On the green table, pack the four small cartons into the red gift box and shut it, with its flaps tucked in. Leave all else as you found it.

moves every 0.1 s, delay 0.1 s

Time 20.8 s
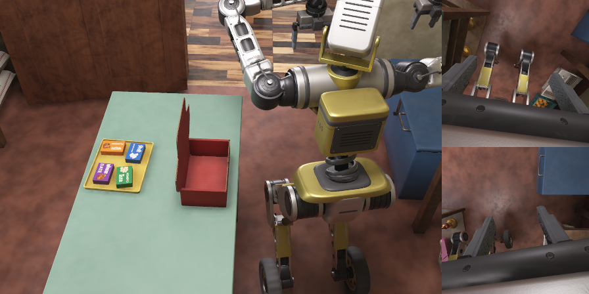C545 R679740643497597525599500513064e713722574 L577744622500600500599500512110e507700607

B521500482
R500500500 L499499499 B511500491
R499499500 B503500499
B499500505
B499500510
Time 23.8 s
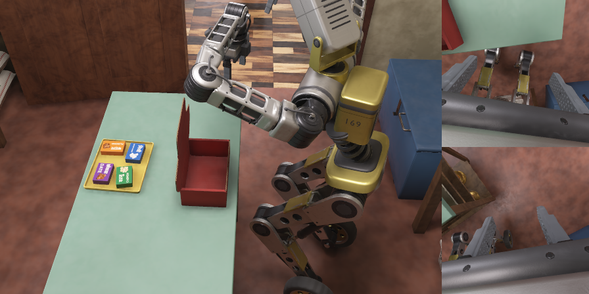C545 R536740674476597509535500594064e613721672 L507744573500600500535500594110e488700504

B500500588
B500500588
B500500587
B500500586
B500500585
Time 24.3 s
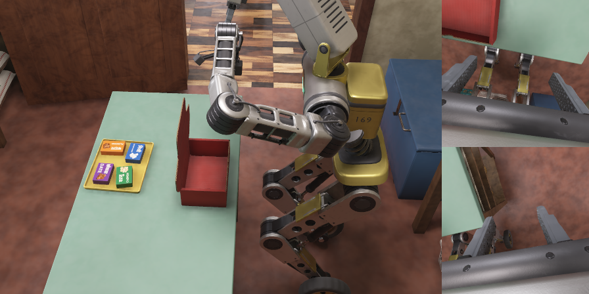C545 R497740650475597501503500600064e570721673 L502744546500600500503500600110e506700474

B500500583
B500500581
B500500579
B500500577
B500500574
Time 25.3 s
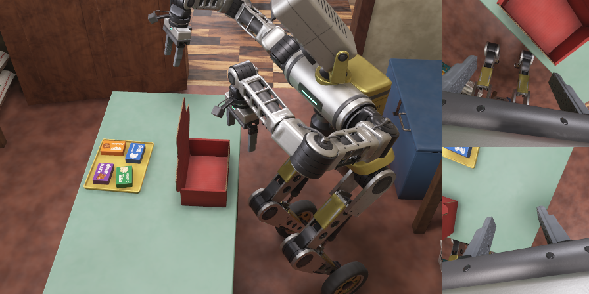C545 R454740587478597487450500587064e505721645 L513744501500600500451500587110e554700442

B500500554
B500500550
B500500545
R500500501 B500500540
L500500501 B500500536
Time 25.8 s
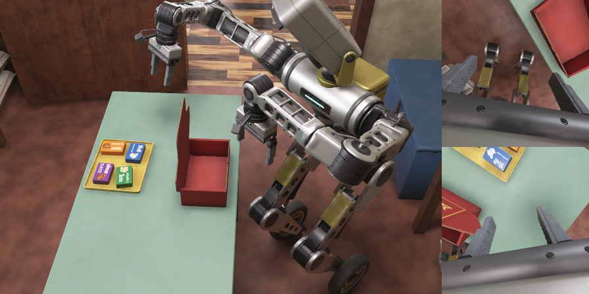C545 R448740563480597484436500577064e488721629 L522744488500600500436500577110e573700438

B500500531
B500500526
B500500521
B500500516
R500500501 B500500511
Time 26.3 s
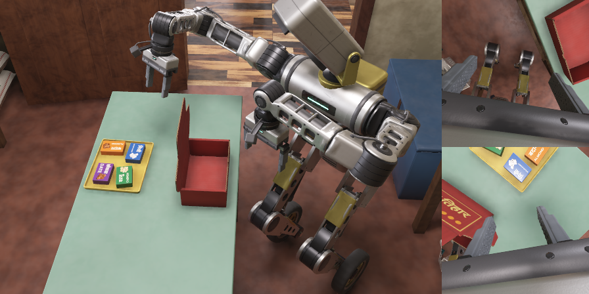C545 R447740550482597482429500570064e480721619 L527744483500600500429500570110e582700437

B500500507
hold
hold
hold
R497507505497503502500 L506505494500503501500
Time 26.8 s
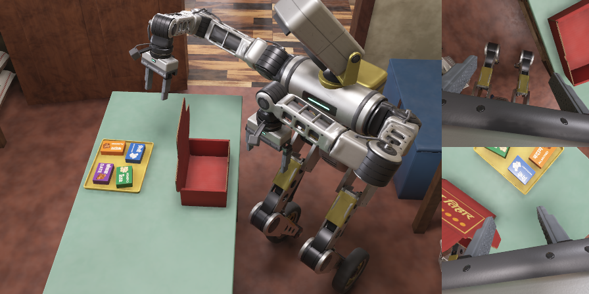C545 R447740548482597482428500569064e480721618 L528744482500600500428500570110e583700437

R494516510493506504500 L513511486499506502500
R489527516487510506500 L521518477498510503500
R484536520482514508500 L528524470497513504500
R478544518477518509500e540567524 L533528465497515505500
R472547511474519508500 L535529464497516505500
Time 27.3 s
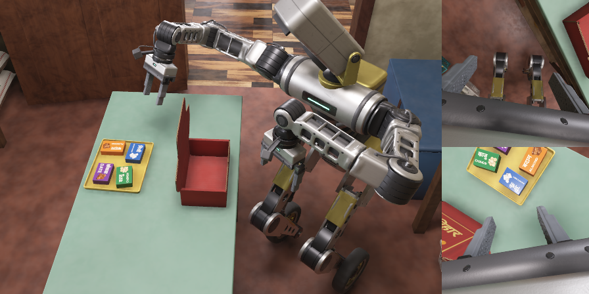C545 R440756556465586463444513582064e492745629 L540754469493600497443498582110e600709426

R464545499476520504500 L535529466497516505500
R459540490481520499500e507503504 L533527469496514504500e555521491
R457531483491519495500e480467497 L526521475496511503500e545513498
R459522480501517492500e460443486 L517514484497507502500e532510499
R464513479509515491500e451437472 L509507492499503501500
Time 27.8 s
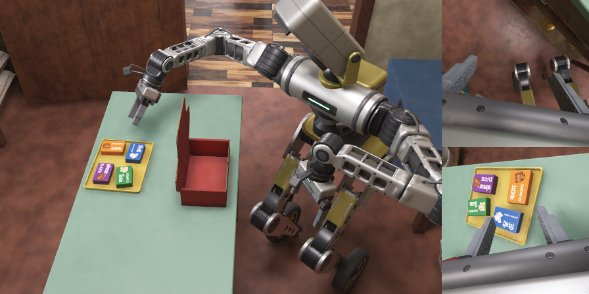C545 R419775551452577457475535590064e492742630 L555767455484599494463500593110e626719422

R470507481515514491500
R475503484519514492500 L500499500500500500500
R479501487520514493500e465467446
R485500490517511496500e475482454
R491500493513508498500
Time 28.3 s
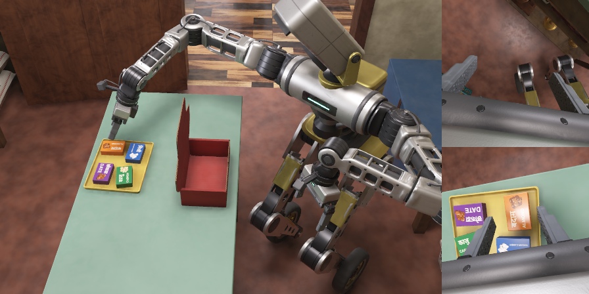C545 R407777544457590494501507600064e472721605 L556767454484598494464500593110e627720422

R495498497508504500500 L500500500
R499499499503501500500
hold
hold
R500508500500500500500
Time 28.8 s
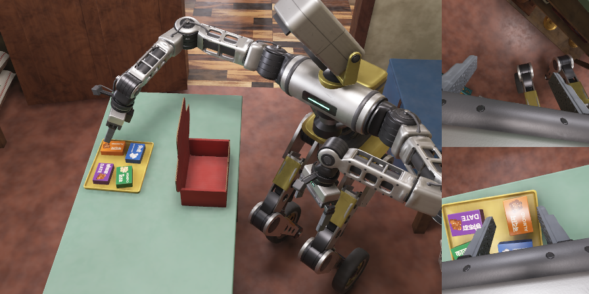C545 R406777543458591502505500600064e470719601 L556767454484599494464500593110e627720422

R500517500
R501523501
R501523501500501500500
R500522501
R500520499
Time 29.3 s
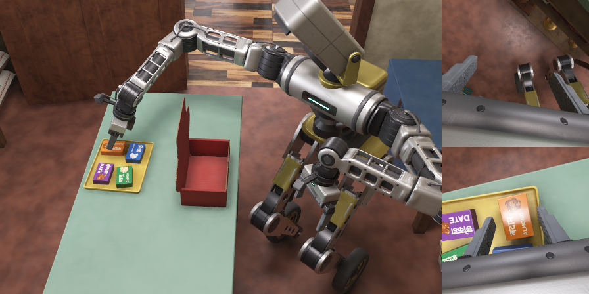C545 R406787543458591503506500600064e469722600 L556767454484599494464500593110e627720422

R500516500
R500511500
R500506500
R500503500
hold
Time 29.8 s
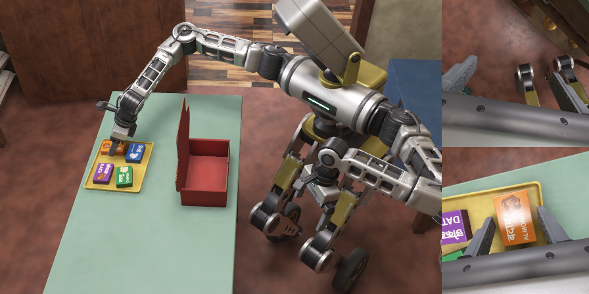C545 R406793543458591503506500600064e469724599 L556767454484599494464500593110e627720422

hold
R500500500500500500483
hold
hold
hold
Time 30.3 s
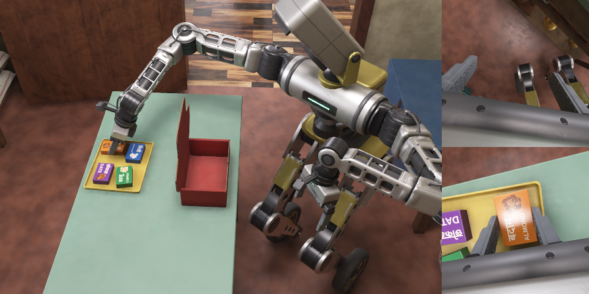C545 R406793543458591503506500600049e469724599 L556767454484599494464500593110e627720422

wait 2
R500491500
R501481500
R504470500499500499500
R510464502498500498500
R522458503497499496500
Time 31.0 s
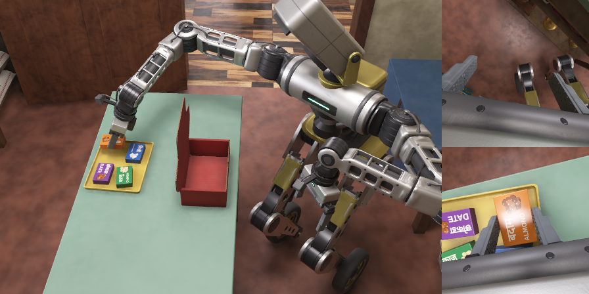C545 R408782543459591501506501600049e470722602 L556767454484599494464500593110e627720422

R534456505495499495500
R543457506494499493500
R548459507494499493500
R550461507493499493500
R552464507493499493500
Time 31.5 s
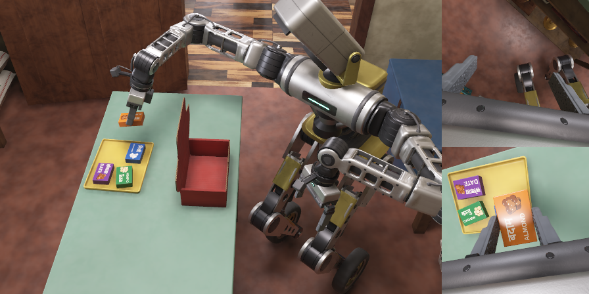C545 R430759547469595490504511599049e477724615 L556767454484599494464500593110e627720422

R553467507493499492500
R555468506493499493500
R557470505494498493500
R558473504495498493500
R559478501496499493500
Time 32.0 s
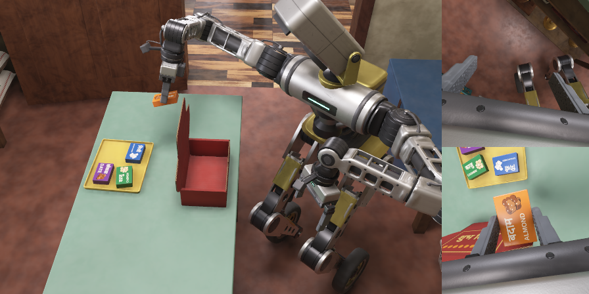C545 R459743550481596478503523597049e482727622 L556767454484599494464500593110e627720422

R559483497499499494500
R553492490504500495500
R544503482508501496500
R533517473512501498500e483465469
R522528467514502502500
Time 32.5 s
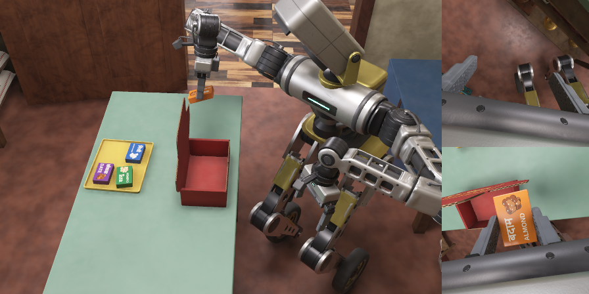C545 R484741543487598487505514599049e477717614 L556767454484599494464500593110e627720422

R509537463513502507500
R499544461510501511500
R493547463506501514500
R491546468502500515500e490492449
R493537476500499513500
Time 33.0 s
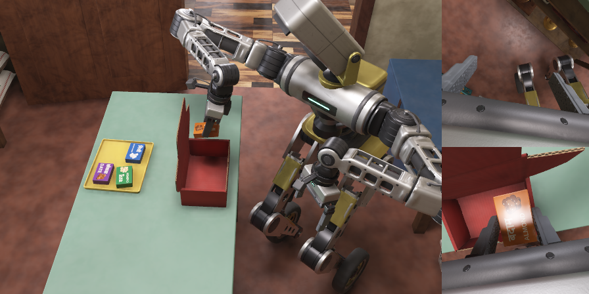C545 R484763524466594504507498600049e469706586 L556767454484599494464500593110e627720422

R495526484499499510500
R497513491
R499505497
hold
hold
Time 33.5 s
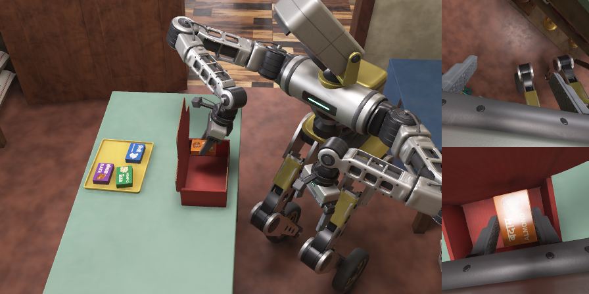C545 R483770520458591503506500600049e468706578 L556767454484599494464500593110e627720422

R501508500
R502517500
R502525501
R501528501
R501528501
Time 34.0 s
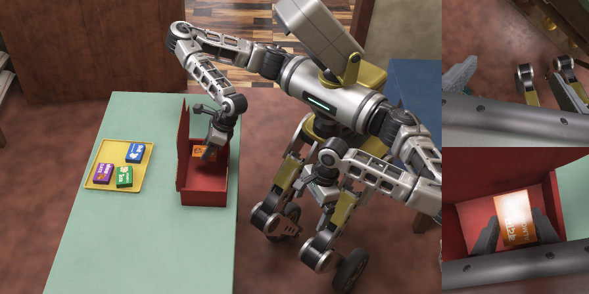C545 R483780520458591503506500600049e466710576 L556767454484599494464500593110e627720422

R500527500e497511492
R500524500e498509492
R500520500e498508494
R500514500
R500509500
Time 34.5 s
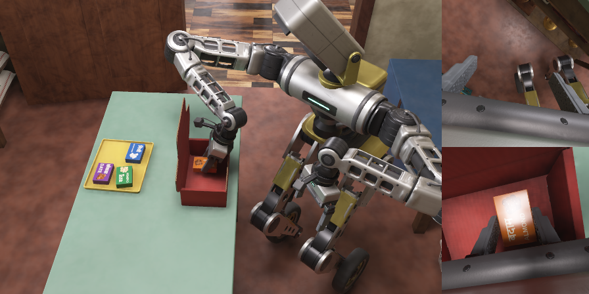C545 R483792520458591503506500600049e465715572 L556767454484599494464500593110e627720422

R500504500
R500501500500500500513
hold
hold
hold
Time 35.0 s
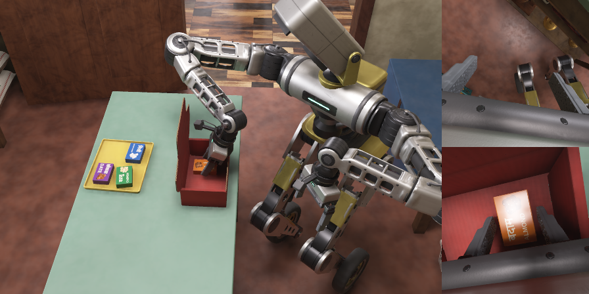C545 R483793520458591503506500600062e465716572 L556767454484599494464500593110e627720422

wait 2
R500490500
R500479500
R500468501
R500460502501499499500
R501451510502495496500e508480529
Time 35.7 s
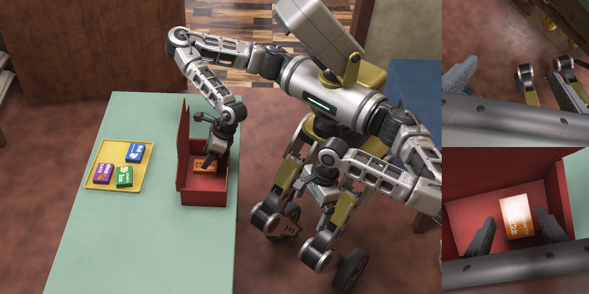C545 R483780521458591503506500600062e466711576 L556767454484599494464500593110e627720422

R501446518503490493500e510484544
R499446526503485491500e513495553
R496449532503482491500
R491455535501479491500
R485461536499477492500
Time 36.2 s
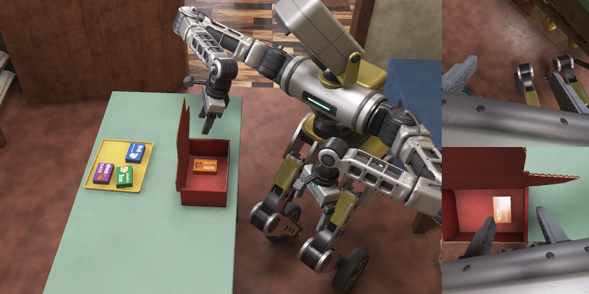C545 R482753535473596496477497597062e473711604 L556767454484599494464500593110e627720422

R478471535496476493500
R472480531494475494500
R466490523493475495500
R461497514493476496496
R454506501493477498500
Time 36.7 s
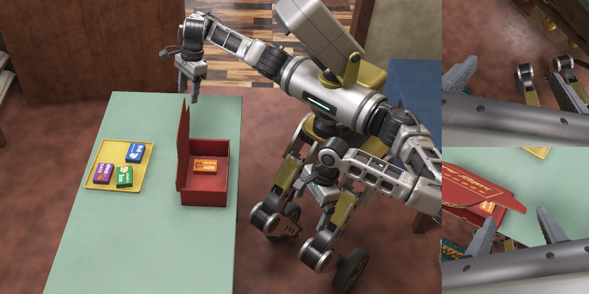C545 R467743548490597476437512577058e482727622 L556767454484598494464500593110e627720422

R449513489494478499500
R447518478496479501500
R448522471497481503500
R449525468498483505500e482481472
R451527466498485506500e481480467
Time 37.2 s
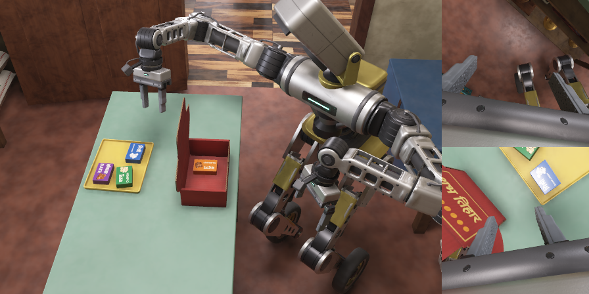C545 R440752537500594467414517548058e477722614 L556767454484598494464500593110e627720422

R452528466498485506500
R453531466498485506500
R453533467497485507500
R455534467497486508500
R458533469497487508500
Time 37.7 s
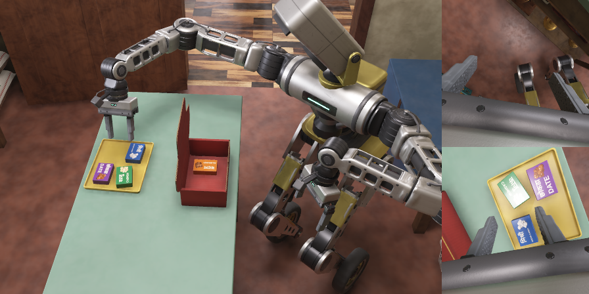C545 R415768520499592462403508522058e467719592 L556767454484598494464500593110e627720422

R462530471497488508500
R472523478497491506500
R483516485498495504500
R492508492499498503500
hold
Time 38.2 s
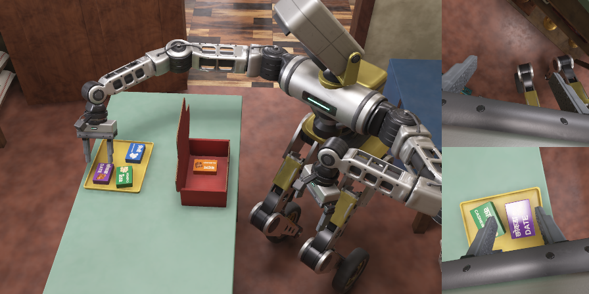C545 R403778511497591458400500508058e464725574 L556767454484599494464500593110e627720422

hold
hold
hold
hold
R500508500
R500516499500501500500
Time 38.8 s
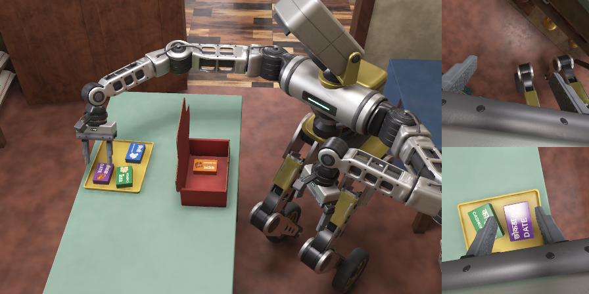C545 R403779511496591458400500508058e464725575 L556767454484599494464500593110e627720422

R500522499e500507499
R501524500500501500500e499505498
R501523500e499507498
R500520500
R500516500
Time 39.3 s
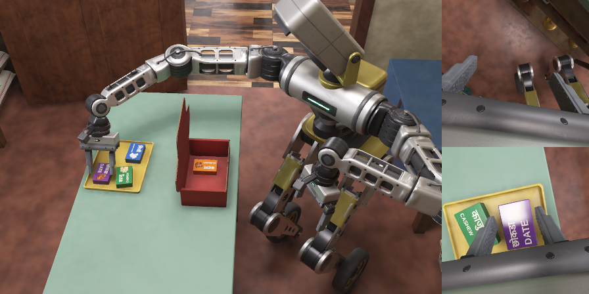C545 R403791510496591458400500509058e464729574 L556767454484598494464500593110e627720422

R500512500
R500507500
R500503500
hold
R500500500500500500488
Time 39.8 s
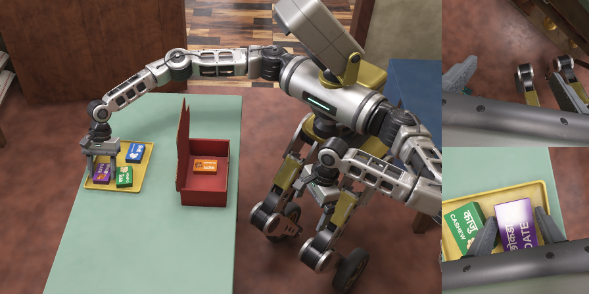C545 R403794510496591458400500510058e464731573 L556767454484599494464500593110e627720422

R500500500
hold
hold
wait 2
R500492500
R500481500
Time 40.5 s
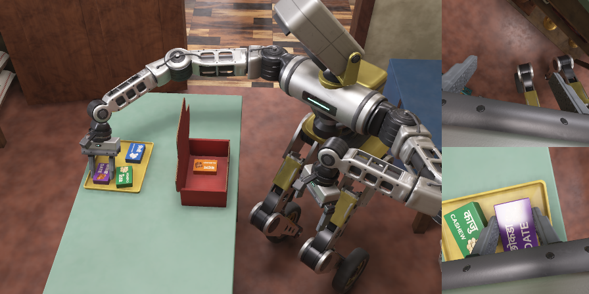C545 R403794510496591458400500510049e464731573 L556767454484599494464500593110e627720422

R503469500501501500500
R508462499501503499500
R517455499502507498500
R526450499503510497500e505471522
R532449498504512497500e507469520
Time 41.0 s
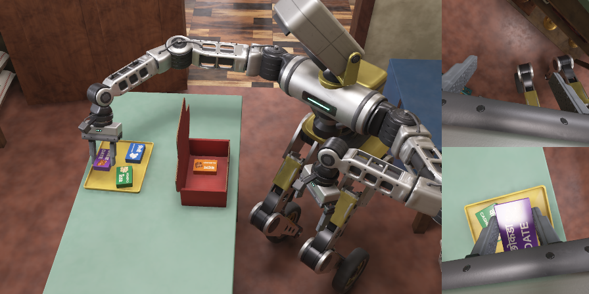C545 R409772510494592461402502519049e465720581 L556767454484599494464500593110e627720422

R535451498504514497500
R537452498504514497500
R537452499504515498500
R538453499503515498500
R539455499503515499500e509477505
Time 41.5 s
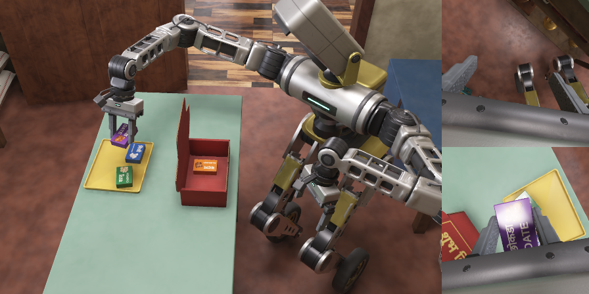C545 R429747509488595470410503544049e469708589 L556767454484599494464500593110e627720422

R541456500503515499500e510475503
R544458500503516500500
R547462500503517500500
R549467500502518501500
R553474500502519502500
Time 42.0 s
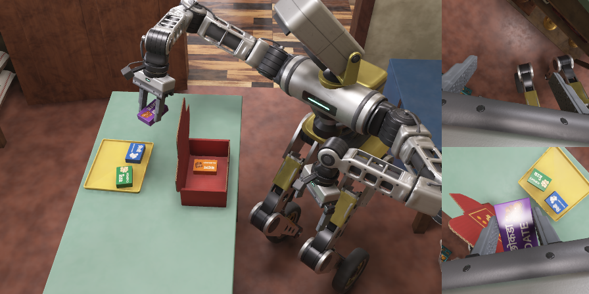C545 R453725510479595479428499569049e474695589 L556767454484599494464500593110e627720422

R556482501502520502500e515474493
R554494503502522502500e515474492
R550506504502522503500e513478491
R540520505501521503500e509486491
R530532506500521502500e505493492
